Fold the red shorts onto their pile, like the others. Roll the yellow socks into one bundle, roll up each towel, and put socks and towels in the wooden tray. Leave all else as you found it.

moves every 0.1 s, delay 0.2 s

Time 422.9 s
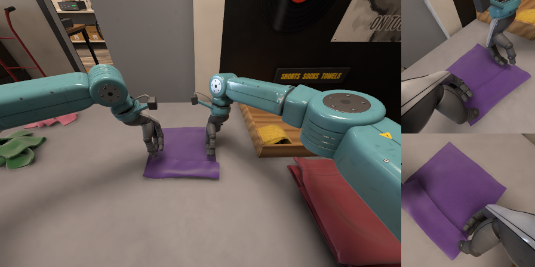C543 R508604340494564423494577564024t515527624i521566625m504567626e557544304 L466592331518589457492458410027t515474624i521432625m504433625e394539289 E500543

R501498503
R500499501
hold
hold
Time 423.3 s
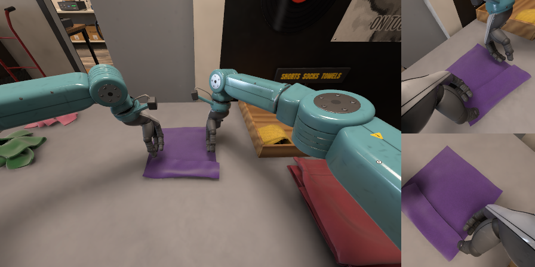C543 R508602342494564423494577564024t515527624i521566625m504567626e553544304 L466592331518589457492458410027t515474624i521432625m504433625e394539289 E500543

R499497500503500501500t500497500i500503500m500503500 L500501500502499501500t500504500i500496500m500496500
R498493499507500501500t500491500i500509500m500508500e521486500 L500502499505499501500t500509500i500491500m500490500
R498489497512501500500t500488500i500512500m500512500 L500503499509499501500t500511500i500489500m500489500
R496488495515502500500t500490500 L500505498511499501500
R496489494515502501500i500505500 L500505498511499501500
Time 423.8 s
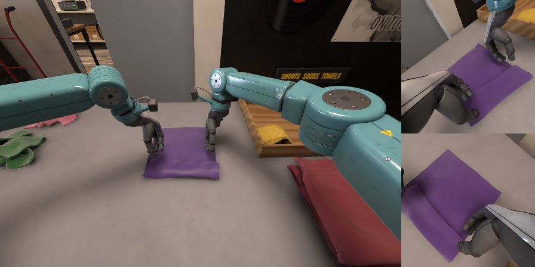C543 R507600342494569428493572569035t515522624i521572625m504572626e560539304 L466592331517591462493463407039t515480624i521426625m504426625e392539288 E500543

R496490494515502502500 L500505498511499502500
R496492494516501501500 L500505498510499501500
R496495493516501501500 L500505498510498501500
R496497492516502501500e513484495 L500505499509498501500
